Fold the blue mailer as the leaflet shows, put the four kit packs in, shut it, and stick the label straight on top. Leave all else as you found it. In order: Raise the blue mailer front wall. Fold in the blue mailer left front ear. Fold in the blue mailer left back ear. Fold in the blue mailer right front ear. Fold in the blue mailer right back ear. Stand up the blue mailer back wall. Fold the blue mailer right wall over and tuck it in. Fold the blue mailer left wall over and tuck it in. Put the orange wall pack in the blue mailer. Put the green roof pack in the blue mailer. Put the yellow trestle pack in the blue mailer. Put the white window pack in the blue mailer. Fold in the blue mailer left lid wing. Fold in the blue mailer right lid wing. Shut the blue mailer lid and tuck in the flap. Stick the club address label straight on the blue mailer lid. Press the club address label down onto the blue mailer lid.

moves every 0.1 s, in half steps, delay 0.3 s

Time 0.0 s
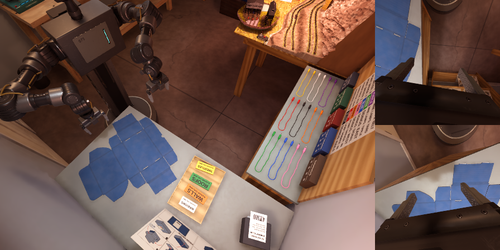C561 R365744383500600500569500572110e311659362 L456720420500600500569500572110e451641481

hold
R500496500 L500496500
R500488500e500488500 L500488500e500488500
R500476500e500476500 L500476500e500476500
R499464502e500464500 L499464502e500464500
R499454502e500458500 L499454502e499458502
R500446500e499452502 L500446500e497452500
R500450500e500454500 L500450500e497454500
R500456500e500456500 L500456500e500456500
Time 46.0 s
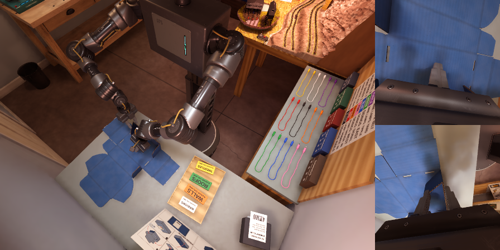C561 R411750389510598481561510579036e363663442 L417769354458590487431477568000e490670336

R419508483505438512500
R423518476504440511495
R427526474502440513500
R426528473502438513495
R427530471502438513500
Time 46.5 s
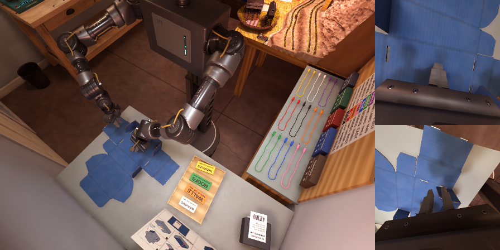C561 R391747387507599488512511599015e359652442 L417769354458590487431477568000e490670336

R430534471502438513497e524494463
R434542469501438514500
R441548470501440514495
R453560472502438513500
R464562474502442513500
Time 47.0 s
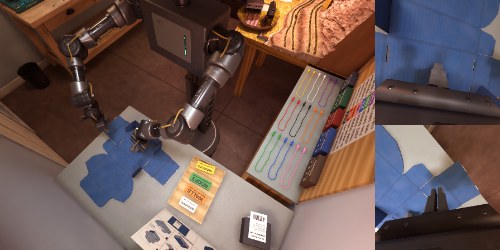C561 R373755380501600493457507590005e364650435 L417769354458590487431477568000e490670336

R479544482501462508500
hold
hold
hold
R498504499
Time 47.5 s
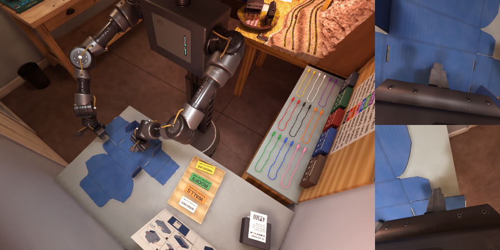C561 R363767374495600493422500563000e374657426 L417769354458590487431477568000e490670336

hold
R501510498
R504522501500504500500
R504528501
R503522500
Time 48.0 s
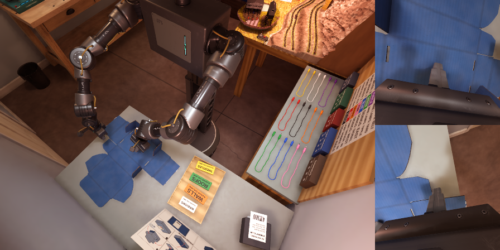C561 R364767374494600493423500563000e374657426 L417769354458590487431477568000e490670336

R502510494
R505504491
R509504489
R509504489
R508504491495500493500
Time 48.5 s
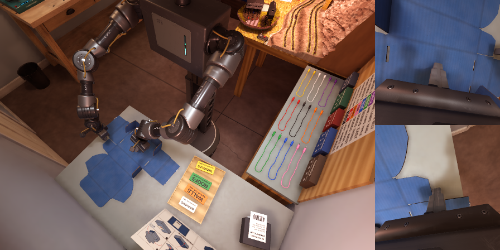C561 R365771374494600493424500565000e376661425 L417769354458590487431477568000e490670336

R508502491486500480500
R508500491478500470500
R508498491475498468500
R507496492474500469500
R508492491472500468500
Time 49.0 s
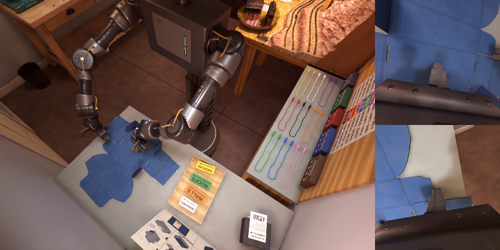C561 R366771373501599487424509565000e374661427 L417769354458590487431478569000e490670336

R509486489474498469500
R512480486475498471500
R517472483478500473500
R523466480481500479500
R528468474486498485500
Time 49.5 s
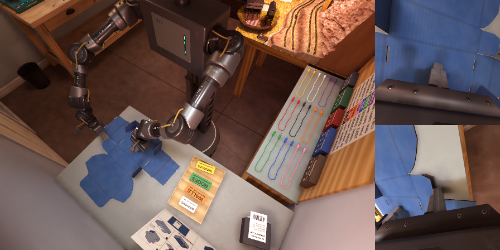C561 R366768373526590466431542559000e364664441 L417769354458590487431478569000e490670336

R529472472492498491500
R529476469497498497500
R532478469501492508500
R534486466503492515500
R541494461503496521500
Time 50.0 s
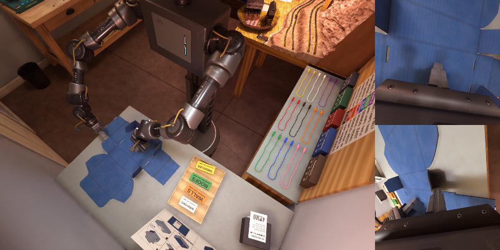C561 R373760368538581456437558552000e361664447 L417769354458590487431477568000e490670336

R544504458502502523500
R547514458502502523500
R542526460501502520500
R537538466498502514500
R528544474497502510500
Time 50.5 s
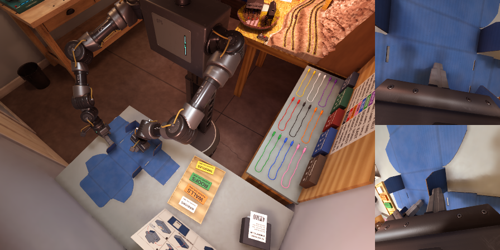C561 R383758359526587458428546551000e364660440 L417769354458590487431477568000e490670336

R516542485
R506532490
R502522494
R498492499506500502500
R494450500513504506500
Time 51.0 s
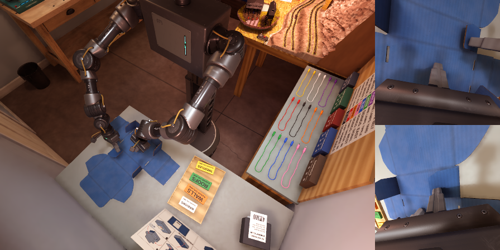C561 R391767352516589457424539552000e372666432 L417769354458590487431477568000e490670336

R482418508522506511500
R466408524528506514500
R454428526530506518517e502418467
R446460517524506521500
R450496499520506523535
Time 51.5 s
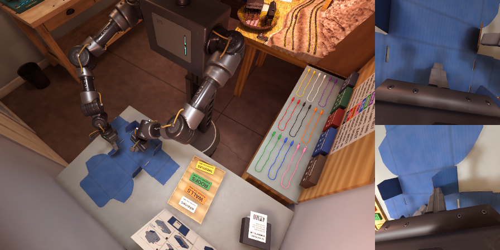C561 R389756354510593466423529557000e372659428 L417769354458590487431477568000e490670336

R452516488519506524500
R465520486514504520500
hold
hold
hold
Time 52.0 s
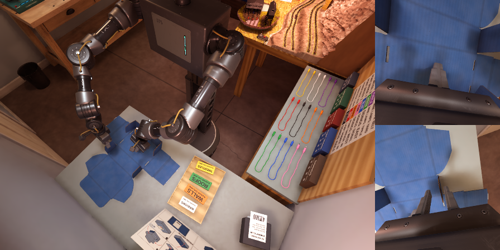C561 R378751355490598484424503564035e378649419 L417769354458590487431477568000e490670336

hold
R497504497
R497504497
hold
hold
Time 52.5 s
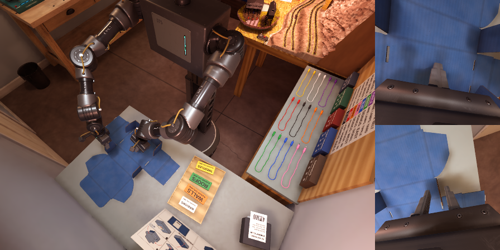C561 R377751355488598485424500565035e381650416 L417769354458590487431477569000e490670336

R495520496
R494538492
R494548489500498500500
R492542488
R495526493
hold
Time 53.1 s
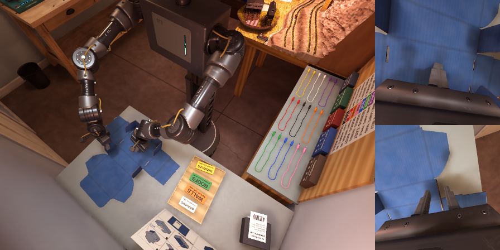C561 R376755355488598486424500565035e383653415 L417769354458590487431477569000e490670336

hold
R497502497500500500465
hold
hold
R498504499
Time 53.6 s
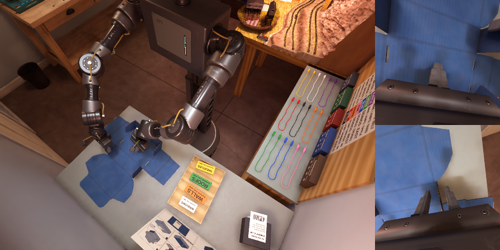C561 R376760354488598485423500564035e387657414 L417769354458590487431477568000e490670336

hold
hold
R499502502500500500500
R503498505499500502500
R510492513499500502500
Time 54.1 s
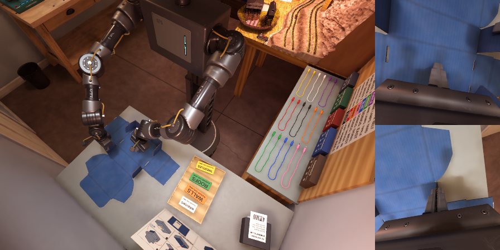C561 R375760353488598485423500564003e387657414 L417769354458590487431477568000e490670336

R516486522499500502500
R522482527497498500500
R528482532497498500500
R531484535499498502500
R535488536497496500500
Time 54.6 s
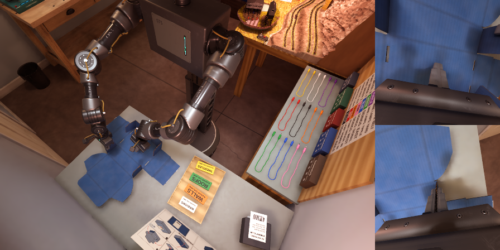C561 R377759355484597483424499565003e382655417 L417769354458590487431477569000e490670336

R538494535496496502500
R538502538496496502500
R538510538499496502500
R537518537500496500500
R537526537499496502500e498512506
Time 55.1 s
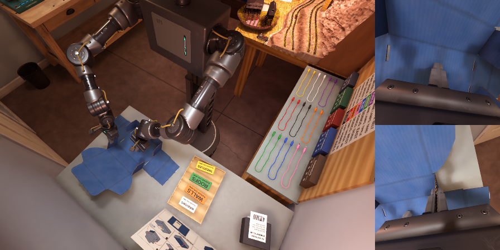C561 R383755363480595477424500565003e374651423 L417769355458590488431477569000e490670336

R534534534499496502500
R527538526499496502500
R518538516495498506500
R508542507489498509500
R501540498488496511500
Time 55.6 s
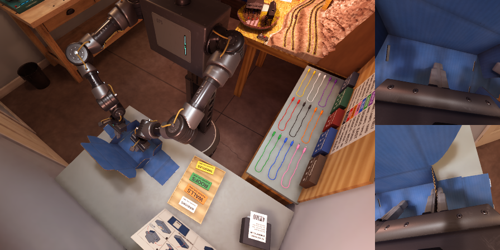C561 R390757372475592471424501565002e372654426 L417769355458590488431477569000e490670336

R495538490488496511500e506538511
Re505530510
hold
hold
R492518491501500498500 L507484501
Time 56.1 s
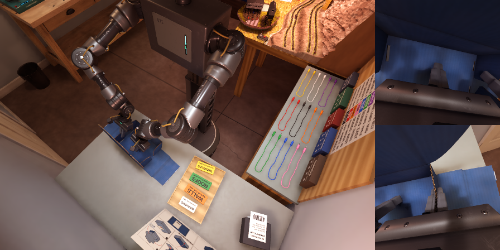C561 R393763375467586461424500565003e374661427 L417769355457589487431477569000e490670336

L516450503500500497512
L523424498495498496500
R494516498 L534422495490496494524e498444477
L542430488485494493500e494444482
L551442478484494491510
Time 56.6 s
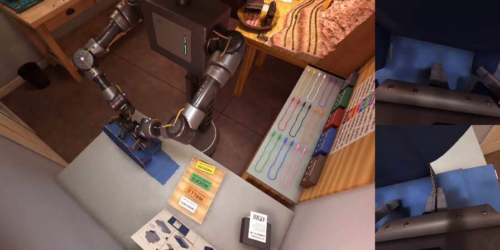C561 R393763374467585460423500564003e374662428 L418765356458590487431478569000e491667334

L563464467484492491500
L571484458487492491500
L575498453487494491500
L570508455485494493500
L546540474490496494500
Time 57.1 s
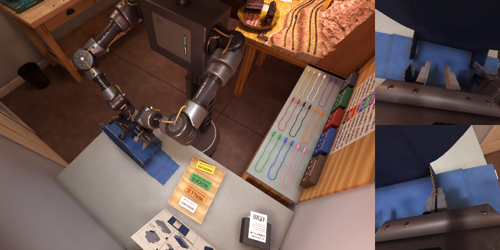C561 R393763374467585460423500564002e374662428 L431748352464590474427490567034e492655328

L518570494495498496497
L504584501498500499497e504552517
L500578500500500500496e503544515
L495558496
L489536491500500500494
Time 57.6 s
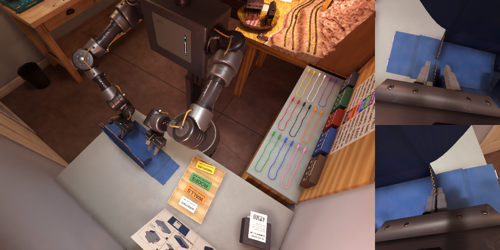C561 R393763374467585460423500564002e374662428 L445755345470588464424500565034e498659326

L482520482
L477514475500500500492
L473510474
L471512472502500501494
L474514478
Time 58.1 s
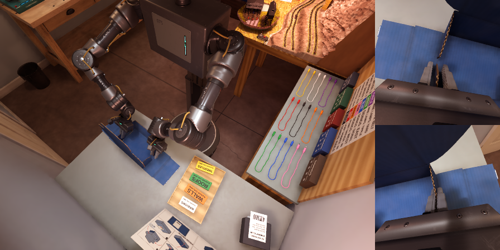C561 R393763374467585460423500564002e374662428 L444768344470588464423500564024e498667329

L479514482499500502490
hold
L488512490
L491514492
hold
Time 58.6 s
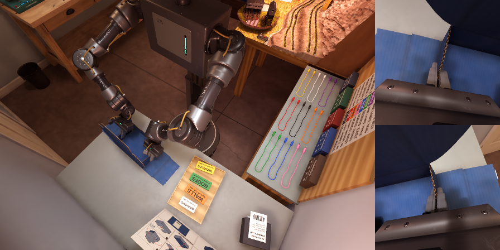C561 R393763374466585460424500564002e374662428 L439768340471589466424500565003e497665329

hold
R497512497501498498514
R497508497
R497506497
R497502497 L492514493
R497482500
R497460503
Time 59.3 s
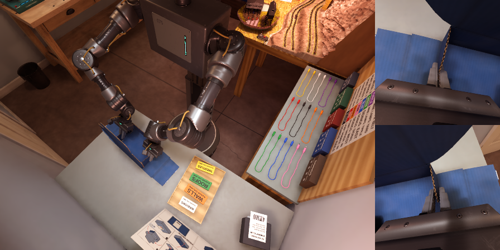C561 R393764374467586460423500564016e374662428 L439768339471589466424500565003e497665329

R497450503
R495450506503500500496
R480450533512502492500
R458452564520502483497
R432480582524500478500e433450577
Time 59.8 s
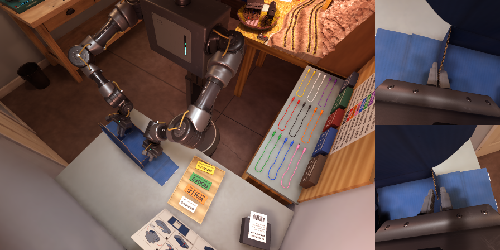C561 R393756375467586460423500564016e371658429 L439768339471589466424500565003e497665329

R413516586527500478500
R410550580527500478500
R415572572525500477491
R420584566525500477500
R430582556523500480500
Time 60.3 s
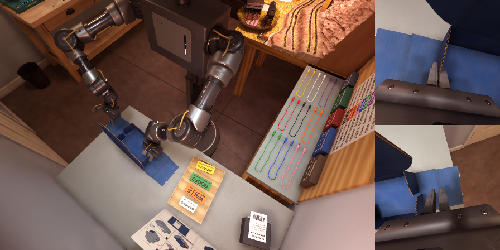C561 R379751393480595477424500564009e358648442 L439768339471589466424500565003e497665329

R457554534516500487500
R482520511
R497502497
hold
hold
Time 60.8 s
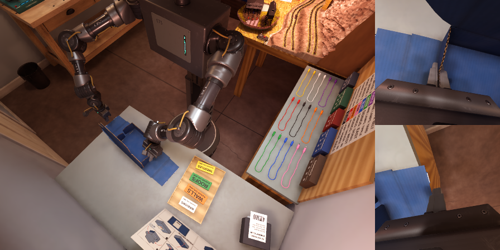C561 R363768407496600495423500564000e355655453 L439768339471589466424500565003e497665329

hold
R497514495500502500500
R496526489
R498524490500502500500
R499514492
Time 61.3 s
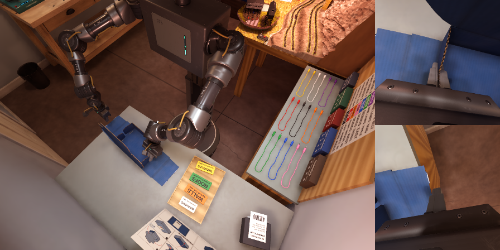C561 R363768407495600495424500565000e355655453 L439768339471589466424500565003e497665329

R502506494
R508504491
R508502491
R506502490500500497500
R505500491490500487500e490496521
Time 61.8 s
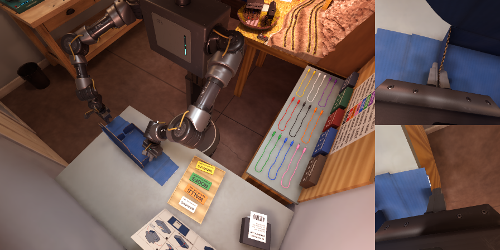C561 R363771405495600494424500565000e357658451 L439768339471589466424500565003e497665329

R505498491481500476500e479496548
R505496494474500469500e475502566
R505494494474500469500
R507492492474498469500
R506488490474498469500
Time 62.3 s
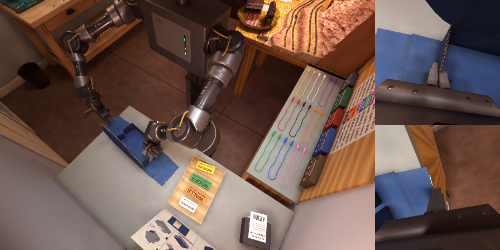C561 R364771404505599486425513565000e355658455 L439768339471590466424500565003e497665329

R509480489475500471500
R512472486475500473500
R518466482480498477500
R524464476484498481500
R532466469489500488500
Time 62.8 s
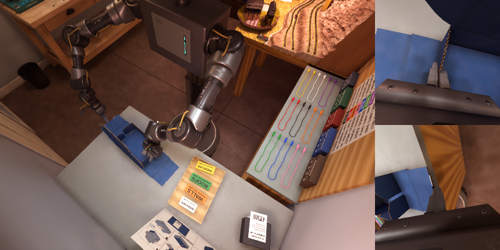C561 R364767404529589465433545559000e351660470 L439768339471590467425500566003e497665329

R533474468492500493500
R533486468489494498500
R532494469485490503500
R528482474485492505500
R524458476488496508500
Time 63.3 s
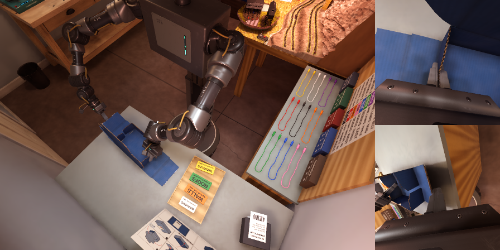C561 R371759398539581456438559553000e350660475 L439768339471589466424500565003e497665329

R536440465488498508500
R544436458487500510520e492472501
R549446452487500510500
R552464449485500511540
R557482443490500512500
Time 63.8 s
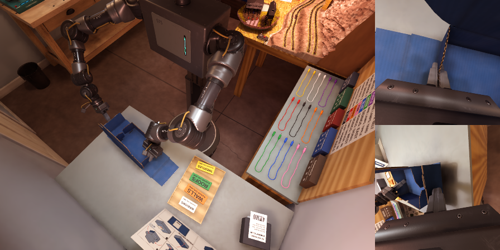C561 R379750392536578448432560543000e349658477 L438768339468589467425497566003e498665329

R558500442494502516527
R552514442501506520500
R540530453508510525510
R526540464512512529500 L497516495
R514548478515514531495
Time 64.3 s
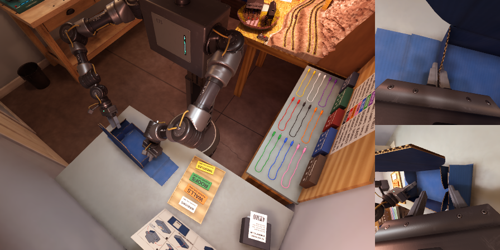C561 R393744379525577441425554538056e350657469 L438768339470589466424500565003e497665329

R503552487518516531500e541514419
R497552492521516531489e548514417
R487548497522516530500e551514422
R484546497522516527489e555518426
R482536503523516525500
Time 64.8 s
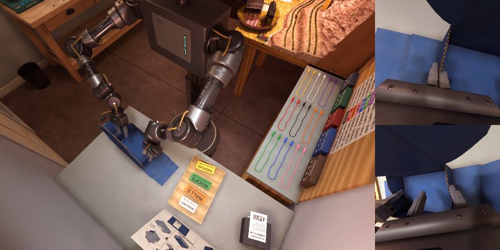C561 R398753372497586449420529553051e359662449 L438768339470589466424500565003e497665330

R482528506523514522500
R486516504514510515500
hold
R494502500
hold
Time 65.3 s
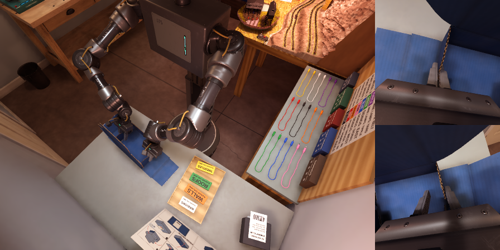C561 R395763373473591468424500565038e372666432 L438768339471589466424500565003e496665330

R498498499
R500478506504500495500
R503454515508498491490
R505438528510498488500
R507440538512500489463
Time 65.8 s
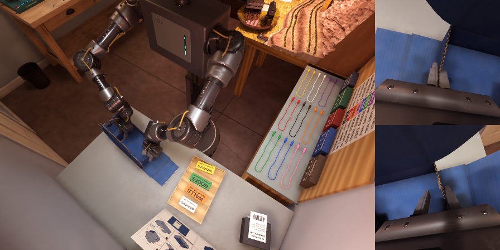C561 R395762374471591469425499566038e374666430 L438768339471589466424500565003e497665330

R498458548512500489500
R488484553513500490500
R481516550513500490500
R483538535512500489500
R495550515512500489500
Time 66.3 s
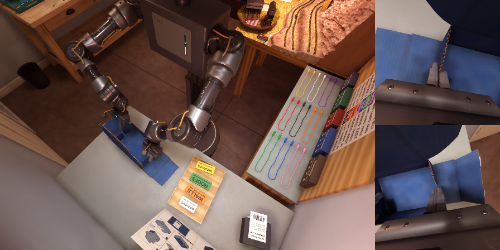C561 R396749383480595476424500565000e367657433 L438768339471589466424500565003e496665330

R509548492511500491500
R529532464508500494500
R540516450
R547504451e543502447
R546502465
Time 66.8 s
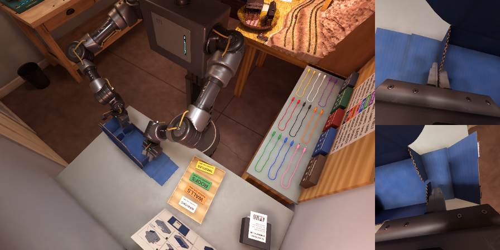C561 R395758388488598486424500565000e365661438 L438768339471589466424500565003e497665329

R550500479
R552502492
R548502502
R542502510
R529502512
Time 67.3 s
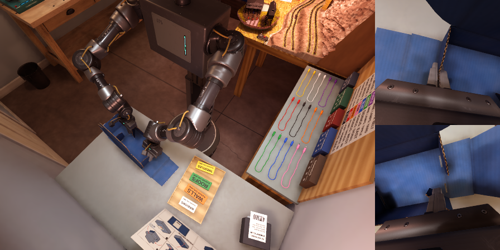C561 R408759380489598487424500565000e375663427 L438768339471589466424500565003e496665330

R516502509
hold
R500502500
R484502488
R463502481
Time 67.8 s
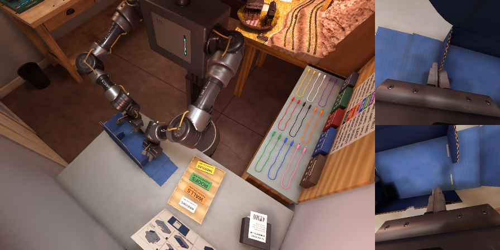C561 R416759382488598486424500565000e379665424 L438768339470589467425499566003e497665329

R442502484
R433502498
R434502512
R444500525
R450492536
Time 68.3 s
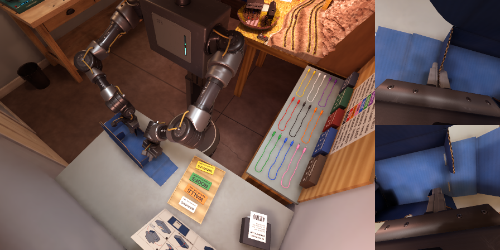C561 R408759380488598487424500565000e377664426 L438768339470589467425499566003e497665329

R449480541498500499500
R446464538492498488500
R442454537483496477500e422462615
R432460536479494472500
R424474540478494470500
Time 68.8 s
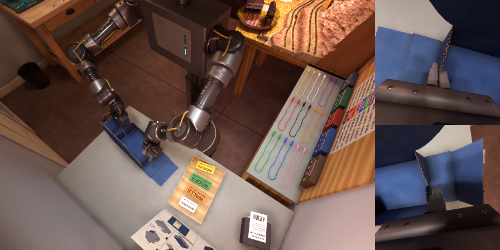C561 R394756388489598486424501565000e366661437 L438768339470589467425499566003e497665330

R421488540479494469500
R421500537478494470500
R423518534478494470500
R433534532479494472500
R457528519486496483500
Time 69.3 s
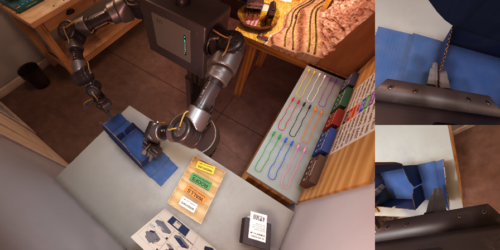C561 R376748399515594468425531558000e350654470 L438768339470589467425499566003e497665329

hold
R498502496
hold
hold
hold
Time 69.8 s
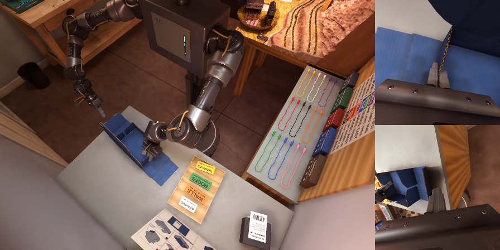C561 R365752405530586458429549551000e349658485 L438768339470589467425499566003e497665329

R498502496
R500502494
hold
hold
hold
